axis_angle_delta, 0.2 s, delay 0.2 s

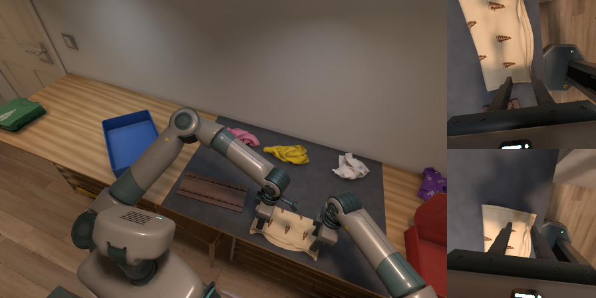R 475 -375 962, 0 0 -100, -99 -15 0, 47. L 445 -176 962, 0 1 -100, -99 -14 0, 47. Base. Camera -1 -242 1820, 59 33 -74, 52 -85 3

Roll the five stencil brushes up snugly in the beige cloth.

right position: 4.5 0.1 -0.2; rotation: -0.79 -0.61 0.08 0.5; gripper: 6.0
left position: 4.3 1.1 -0.2; rotation: 0.68 0.73 0.07 0.1; gripper: 6.1
base: 0.0 0.0 0.0
